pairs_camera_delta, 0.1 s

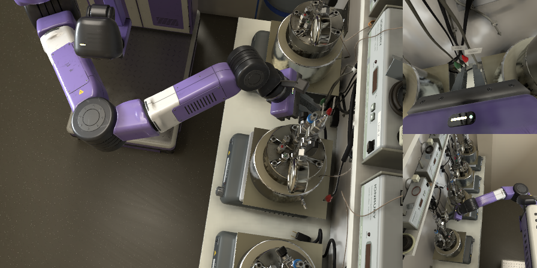R 280 -52 1058, 70 33 63, -16 94 -31, 18. Camera 1145, -1 -32 -95

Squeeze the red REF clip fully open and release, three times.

position x=+10 y=-1 z=-4 rotation rx=-0.1 ry=+0.1 rz=+0.0
